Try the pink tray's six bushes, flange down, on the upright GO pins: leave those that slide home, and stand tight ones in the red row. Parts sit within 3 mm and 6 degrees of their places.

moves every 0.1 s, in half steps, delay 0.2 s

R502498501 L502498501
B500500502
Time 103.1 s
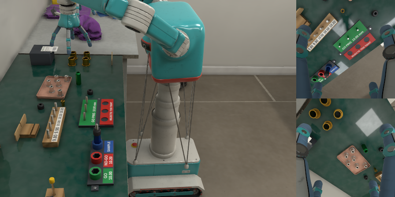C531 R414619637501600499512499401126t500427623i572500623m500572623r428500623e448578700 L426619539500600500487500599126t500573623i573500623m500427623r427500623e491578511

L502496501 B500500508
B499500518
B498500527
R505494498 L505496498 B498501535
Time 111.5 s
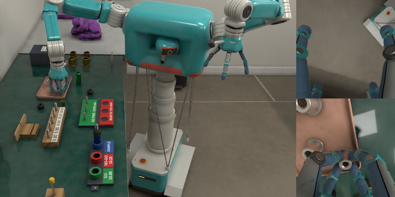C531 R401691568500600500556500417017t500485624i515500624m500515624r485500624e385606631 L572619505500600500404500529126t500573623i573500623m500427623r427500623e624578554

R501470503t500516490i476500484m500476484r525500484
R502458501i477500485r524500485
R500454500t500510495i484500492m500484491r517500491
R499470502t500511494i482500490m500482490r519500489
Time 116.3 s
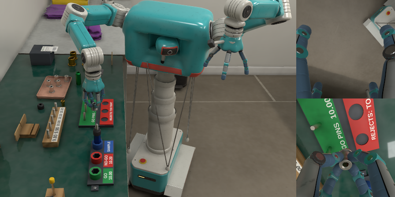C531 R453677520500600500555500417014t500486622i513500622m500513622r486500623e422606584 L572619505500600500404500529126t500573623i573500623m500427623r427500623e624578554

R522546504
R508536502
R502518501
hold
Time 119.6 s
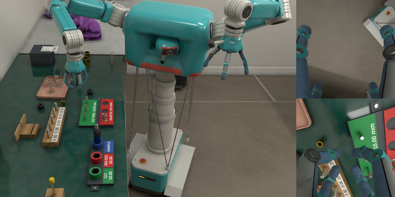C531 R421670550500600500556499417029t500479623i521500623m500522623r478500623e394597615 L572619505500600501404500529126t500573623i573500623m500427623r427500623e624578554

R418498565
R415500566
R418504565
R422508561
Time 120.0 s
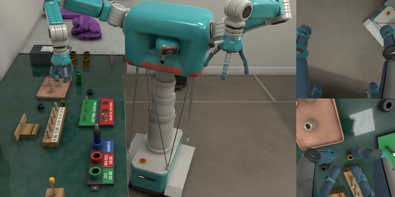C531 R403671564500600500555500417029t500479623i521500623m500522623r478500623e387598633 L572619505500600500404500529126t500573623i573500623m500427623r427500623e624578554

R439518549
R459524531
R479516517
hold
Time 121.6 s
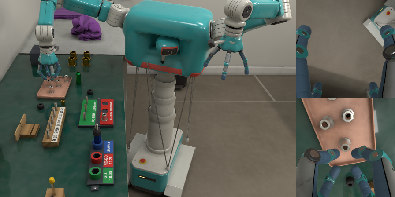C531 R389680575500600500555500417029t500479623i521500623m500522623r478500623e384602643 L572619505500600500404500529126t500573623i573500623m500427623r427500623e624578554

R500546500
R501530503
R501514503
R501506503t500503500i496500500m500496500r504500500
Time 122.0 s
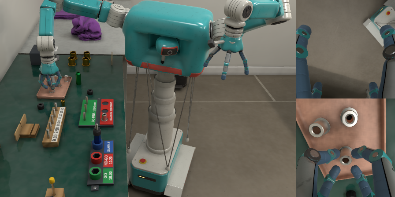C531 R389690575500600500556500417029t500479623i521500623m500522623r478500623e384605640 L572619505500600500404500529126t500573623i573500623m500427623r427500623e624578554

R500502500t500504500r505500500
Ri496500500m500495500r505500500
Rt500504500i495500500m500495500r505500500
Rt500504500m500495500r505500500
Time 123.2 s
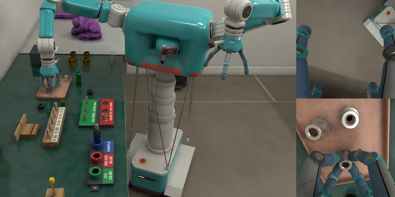C531 R389692575500600500555500417014t500486622i514500623m500513622r487500622e384605639 L572619505500600500404500529126t500573623i573500623m500427623r427500623e624578554

R499464502
R502454501
R502462501
R501480503
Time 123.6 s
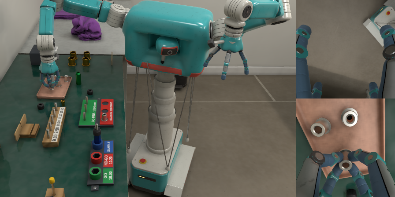C531 R389685575500600500555500417014t500486622i514500623m500513622r487500622e384603642 L572619505500600500404500529126t500573623i573500623m500427623r427500623e624578554

hold
hold
R500496500
R504482497
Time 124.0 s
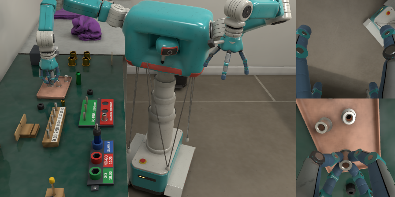C531 R389683575500600500555500417014t500486622i514500623m500513622r487500622e384603642 L572619505500600500404500529126t500573623i573500623m500427623r427500623e624578554

R508456493
R525440476
R545440453e513476458
R560454433
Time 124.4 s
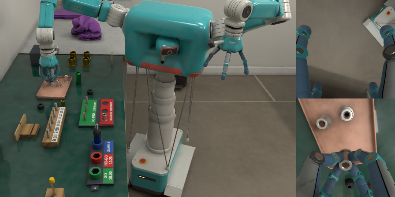C531 R391676572500600500555500417014t500486622i514500623m500513622r487500622e384601642 L572619505500600500404500529126t500573623i573500623m500427623r427500623e624578554

R568472426
R572488423
R570494423
R573496422
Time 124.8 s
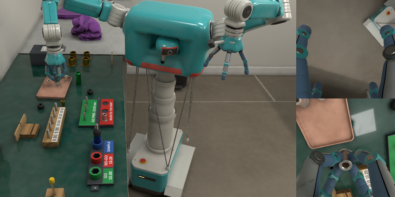C531 R405670557500600500556500417014t500486622i514500623m500513622r487500622e389598625 L572619505500600500404500529126t500573623i573500623m500427623r427500623e624578554

R572496423e545502415
R572496423e552500418
R570496423
R572496423
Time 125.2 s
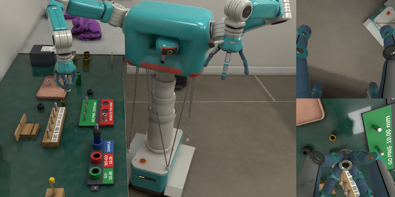C531 R420670539500600500555500417014t500486622i514500623m500513622r487500622e399599607 L572619505500600500404500529126t500573623i573500623m500427623r427500623e624578554

R571496425
R562496434
R549496448
R531496468
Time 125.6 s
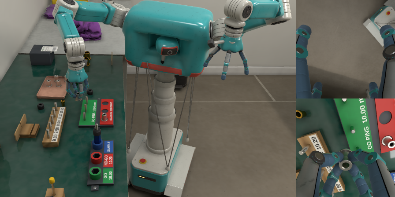C531 R435670523500600500555500417014t500486622i514500623m500513622r487500622e412603591 L572619505500600500404500529126t500573623i573500623m500427623r427500623e624578554

R512496488
R503496499
hold
hold
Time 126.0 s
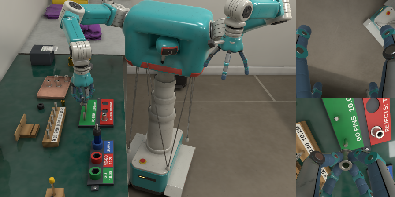C531 R439670519500600500555500417014t500486622i514500623m500513622r487500622e417604587 L572619505500600500404500529126t500573623i573500623m500427623r427500623e624578554

hold
hold
R498496504
hold
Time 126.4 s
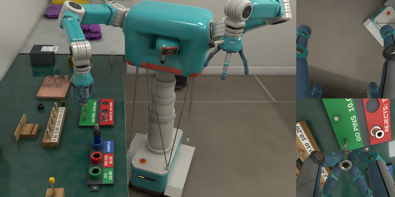C531 R439670519500600500555500417014t500486622i514500623m500513622r487500622e417604587 L572619505500600500404500529126t500573623i573500623m500427623r427500623e624578554

hold
Ri477499485m501479487r522499486
hold
R499500502
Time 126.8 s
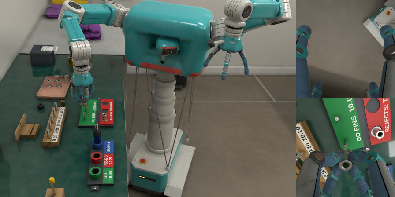C531 R439670519500600500555500417014t500486622i514500622m500513622r487500622e417604587 L572619505500600500404500529126t500573623i573500623m500427623r427500623e624578554

R499516502e502506496
R500534500e503514493
R502540501e503516493
R500536500
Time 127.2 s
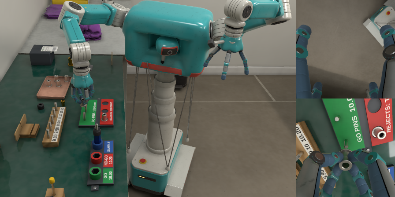C531 R439674519500600500555500417014t500486622i514500622m500513622r487500622e417605587 L572619505500600500404500529126t500573623i573500623m500427623r427500623e624578554

R501526503
R501516503t500514492i477499486m501479487r522499486
R501512503i477499486m501479487r522499486
R500508500i477499486m501479487r522499486
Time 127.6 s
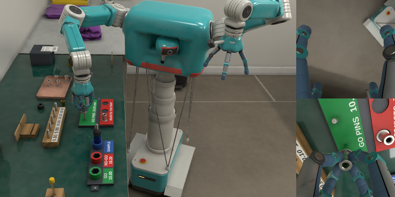C531 R439681519500600500555500417014t500486622i514500622m500513622r487500622e417608586 L572619505500600500404500529126t500573623i573500623m500427623r427500623e624578554

R499504502i477499486m501479487r522499486
Ri477499486m501479487r522499486
Ri477499486m501479487r522499486
Ri477499485m501479487r522499486
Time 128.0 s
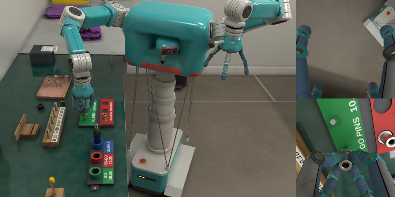C531 R439682519500600500555500417014t500486622i514500622m500513622r487500622e417609586 L572619505500600500404500529126t500573623i573500623m500427623r427500623e624578554

R499498502i477499485m501479487r522499486
R499508502i477499486m501479487r522499486
R501518503i477499486m501479487r522499486
R499526502i477499486m501479487r522499486
R499528502i477499485m501479487r522499486
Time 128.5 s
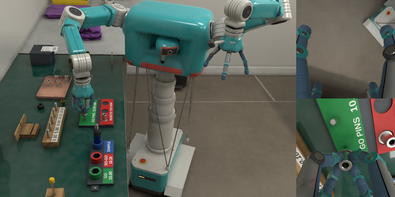C531 R439684519500600500555500417014t500486622i514500622m500513622r487500622e417611585 L572619505500600500404500529126t500573623i573500623m500427623r427500623e624578554

R499524502i477499485m501479487r522499486
R499518502i477499485m501479487r522499486
Ri477499486m501479487r522498486
Ri477498486m501479487r522498486
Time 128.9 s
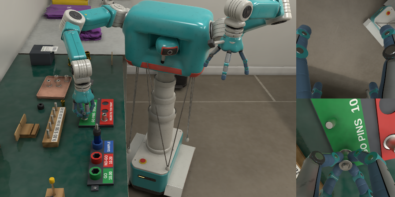C531 R439690519500600500555500417014t500486622i514500622m500513622r487500622e417614585 L572619505500600500404500529126t500573623i573500623m500427623r427500623e624578554

Ri477498486m501479487r522498486
Ri477498485m501479487r522498486
Rt500511494i482499490m501484491r517499490
Rt500504498i494500497m500494497r506500497
Rt500499500i501500500m500501500r499500500
R499496502t500498500i502500500m500502500r498500500
Rt500497500i503500500m500503500r497500500
Rt500496500i503500500m500503500r496500500
R501494503t500496500i505500500m500505500r494500500
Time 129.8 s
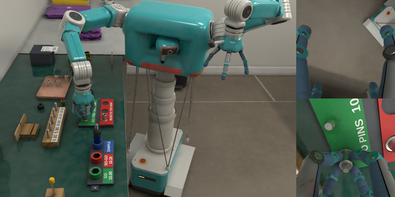C531 R438690519500600500555500417018t500484622i517500623m500516623r485500623e417614585 L572619505500600500404500529126t500573623i573500623m500427623r427500623e624578554

R501474503
R501450503t500498501
R494426513t500498501e487456518
R484418530m500501500e476446528
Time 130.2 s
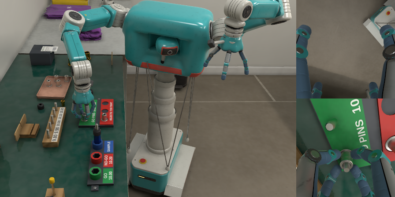C531 R438687519500600500555500417027t500480622i521500623m500520623r479500623e417612585 L572619505500600500404500529126t500573623i573500623m500427623r427500623e624578554

R468432553500496500500e455448547
R456454574500494500500
R447474583500492500500
R445486587500490500500
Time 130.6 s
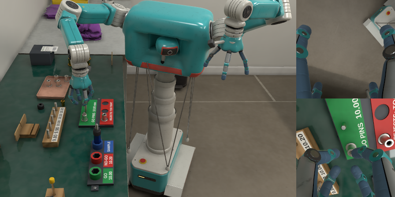C531 R434673527500600500557500418030t500478623i522500623m500521623r479500623e408601595 L572619505500600501404500529126t500573623i573500623m500427623r427500623e624578554

R447496588502488501500
R445498587502488501500
R445498589501488498500
R445498589501488498500e460494589
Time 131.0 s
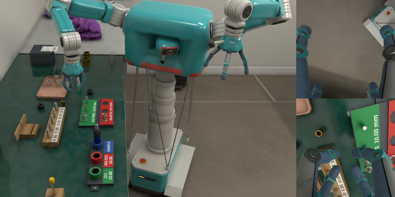C531 R422670545499600500563500422030t500478623i522500623m500521623r479500623e395598613 L572619505500600501404500529126t500573623i573500623m500427623r427500623e624578554

R447498588500490500500e469492589
R447498588502490501500
R445498587502488501500
R445500589500490500500
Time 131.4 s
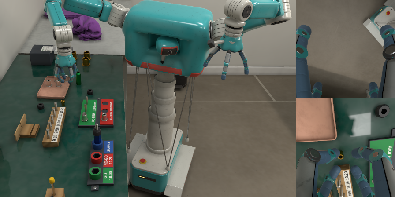C531 R410670564500600499569499428030t500478623i522500623m500521623r479500623e387597633 L572619505500600501404500529126t500573623i573500623m500427623r427500623e624578554

R446504585500492500500
R451510581502492501500
R461520563
R473524543
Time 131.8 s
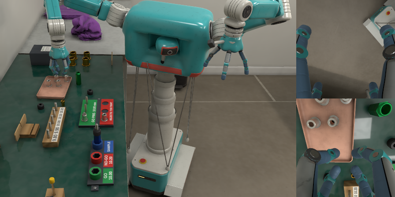C531 R398671583500600499574500433030t500478623i522500623m500522623r479500623e384600654 L572619505500600500404500529126t500573623i573500623m500427623r427500623e624578554

R485514522500500500500
hold
hold
R502498501
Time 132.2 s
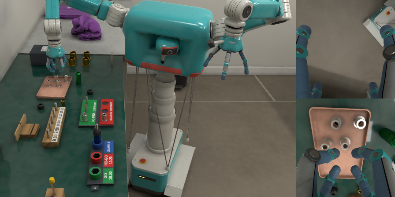C531 R393675590500600500575500434030t500478623i522500623m500521623r479500623e384601660 L572619505500600500404500529126t500573623i573500623m500427623r427500623e624578554

hold
hold
R502498501
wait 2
R500498500
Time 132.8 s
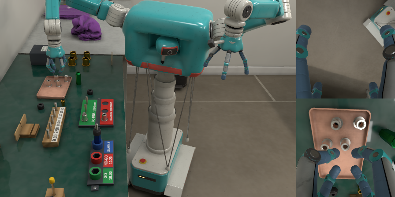C531 R393675590500600500575500434030t500478623i522500623m500521623r479500623e384601659 L572619505500600500404500529126t500573623i573500623m500427623r427500623e624578554

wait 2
R499520502
R499542502
R498556499
R500558500
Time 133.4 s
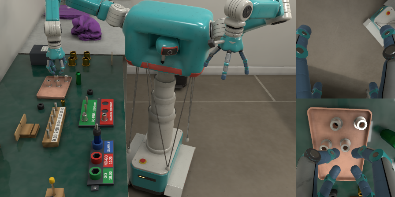C531 R393680590500600500575500434030t500478623i522500623m500522623r479500623e384602658 L572619505500600500404500529126t500573623i573500623m500427623r427500623e624578554

R499546502
R499530502
R500514500
R500506500t500504500i496500500m500497500r503500500
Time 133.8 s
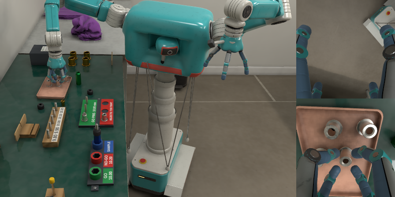C531 R393691590500600500575500434030t500478623i522500623m500522623r479500623e383604654 L572619505500600500404500529126t500573623i573500623m500427623r427500623e624578554

R500502500t500505500m500496500r504500500
Rt500505500i496500500m500496500r504500500
Rt500505500i495500500m500496500r504500500
Rt500505500m500496500r504500500
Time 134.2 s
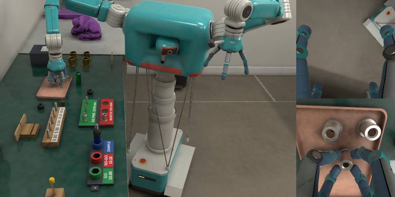C531 R393692590500600500575500434022t500483623i518500623m500518623r482500623e383604653 L572619505500600500404500529126t500573623i573500623m500427623r427500623e624578554

Rt500505500i495500500m500496500r504500500
Rt500500499i497500500r505500500
Rt500500499i500500499m500500499r505500500
Rt500508497i491500496m500491496r508500496
R501496503t500514494i483500491m500483491r515500491
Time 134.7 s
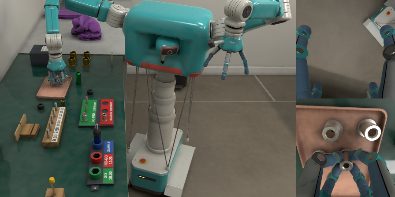C531 R393692590500600500575500434018t500485623i516500624m500516623r486500624e383604653 L572619505500600500404500529126t500573623i573500623m500427623r427500623e624578554

R501484503i481500490m500482491r516500490
R502470501t500512493
R502460501
R499456502t500513492i481500489m500482490r516500490
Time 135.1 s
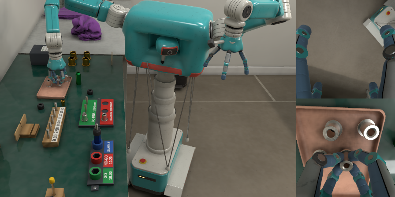C531 R393689590500600500575500434014t500487623i514500623m500515623r487500623e383604655 L572619505500600500404500529126t500573623i573500623m500427623r427500623e624578554

R499470502t500514492i479500488m500480489r518500489
Rt500516491i477500486m500477487r520500487
Rt500516490i476500485m500476485r521500486
hold
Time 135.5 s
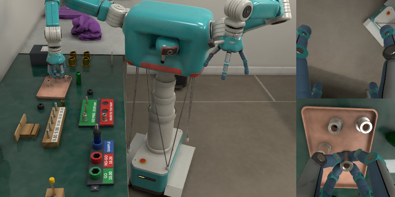C531 R393684590500600500575500434013t500488623i514500623m500515623r487500622e384602657 L572619505500600500404500529126t500573623i573500623m500427623r427500623e624578554

R502492501
R506470496
R512446488500502500500
R527440466500504500500e504482473
R544446444500508500500e504478444
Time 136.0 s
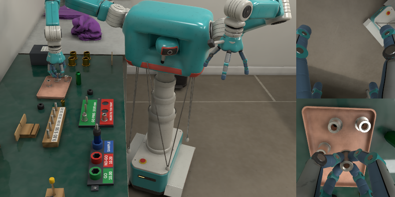C531 R394680589500600500575500434013t500488623i514500623m500515623r487500622e384602657 L572619505500600500404500529126t500573623i573500623m500427623r427500623e624578554

R557462427500510500500
R563478424500512500500
R564490422500512500500
R564494422498512499500
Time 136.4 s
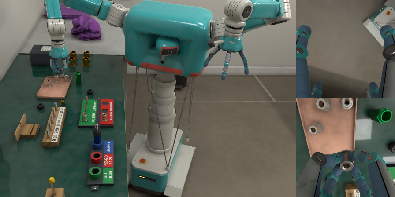C531 R404671577500600500571500430013t500488623i514500623m500515623r487500622e385598642 L572619505500600500404500529126t500573623i573500623m500427623r427500623e624578554

R564496422498512499500
R564496422500512500500e535494408
R564496422500512500500e543492410
R564496422497512501500t500516491m501477486
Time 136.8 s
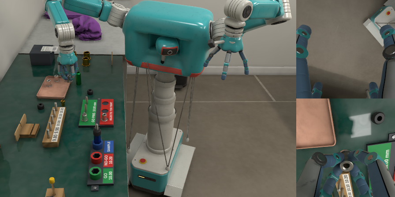C531 R417670559500600500564500423013t500488623i514500623m500515623r487500622e391597621 L572619505500600500404500529126t500573623i573500623m500427623r427500623e624578554

R563496424497512501500m501477486
R558496428500510500500m501477486
R547496443m501477486
R536496457498502499500m501477486
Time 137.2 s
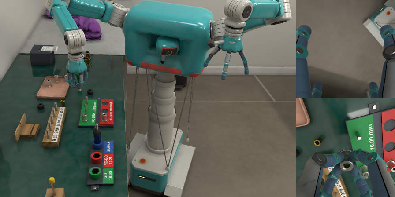C531 R431670542500600500557500418013t500488623i514500623m500515623r487500622e402598603 L572619505500600500404500529126t500573623i573500623m500427623r427500623e624578554

R518496480m501477486
R506498496m502477486r521500487
Rm502477486
Rm502477486
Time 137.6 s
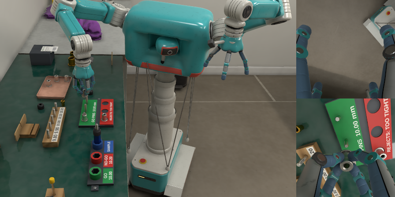C531 R437670534500600500556500417013t500488623i514500623m500515623r487500622e406599598 L572619505500600500404500529126t500573623i573500623m500427623r427500623e624578554

R499496502m502477486
Rm502477486
R499494502m502477486
R499494502m502477486
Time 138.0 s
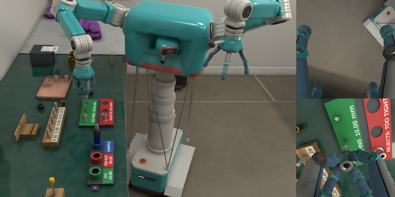C531 R437670534500600500556500417013t500488623i514500623m500515623r487500622e406599598 L572619505500600500404500529126t500573623i573500623m500427623r427500623e624578554

Rm502477486
Rm502477486
Rm502477486
Rm502477486
R499508502m502476486
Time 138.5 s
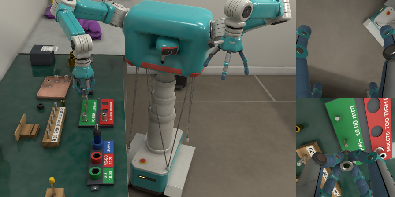C531 R437670534500600500556500417013t500488623i514500623m500515623r487500622e406599598 L572619505500600500404500529126t500573623i573500623m500427623r427500623e624578554

R500526504m502476486
R500538504m502477486e502514492
R499540502t501516491m502477486
R502532501t501516491m502477486
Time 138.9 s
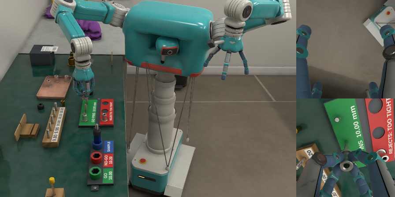C531 R437675535500600500556500417013t500488623i514500623m500514623r487500622e406601597 L572619505500600500404500529126t500573623i573500623m500427623r427500623e624578554

R501522503t501516491m502477486
R501514503t501516491m502477486
R501510503t501516491m502477486
R499506502t501516491m503477486
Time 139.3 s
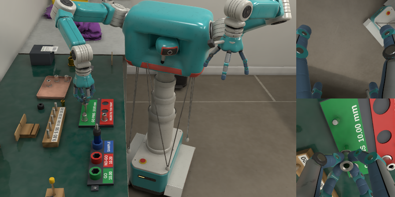C531 R437681535500600500556500417013t500488623i514500623m500515623r487500622e406604596 L572619505500600500404500529126t500573623i573500623m500427623r427500623e624578554

Rt501516491m503477486
R499502502t501516491m503477486
Rt501516491m503477486
Rt501516491m503477486
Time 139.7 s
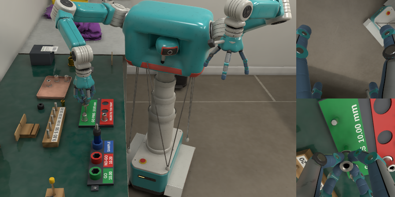C531 R437681534500600499556499417013t500488623i514500623m500514623r487500622e406604596 L572619505500600500404500529126t500573623i573500623m500427623r427500623e624578554

R501494503t501516491m503477486
R501478503t501516491i476500484m503477485
R518468504t501516491m503477485
R548470507t501516491m503477486
